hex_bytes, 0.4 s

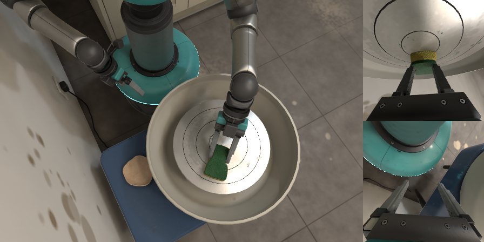R -167 863 404, 34 94 -2, 80 -31 -51, 80. L 119 787 149, -18 76 -62, 96 0 -29, 41. Camera 903, 1 95 31, 100 -1 0

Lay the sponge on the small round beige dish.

8008008008008008000006A07FE92A80080080086F
